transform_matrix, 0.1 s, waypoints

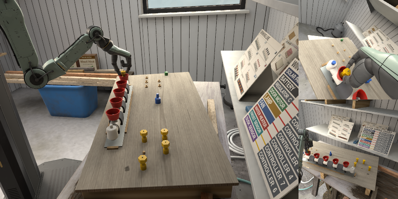R 522 123 851, 2 1 -100, 98 19 2, 15, tips 17 32 148, 23 79 149, 8 54 84, -13 50 75. Base. Camera 396 -1098 1264, 19 88 -44, 97 -24 -7
matrix: -0.193 0.981 0.015 0.522 0.981 0.193 0.005 0.123 0.002 0.016 -1.000 0.851; gripper: 0.015; thumb: 0.017 0.032 0.148; index: 0.023 0.079 0.149; middle: 0.008 0.054 0.084; ring: -0.013 0.050 0.075
base: 0.000 0.000 0.000

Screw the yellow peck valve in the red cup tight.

matrix: -0.193 0.981 0.015 0.522 0.981 0.193 0.005 0.123 0.002 0.016 -1.000 0.852; gripper: 0.003; thumb: 0.001 0.042 0.148; index: 0.039 0.071 0.149; ring: -0.013 0.050 0.074
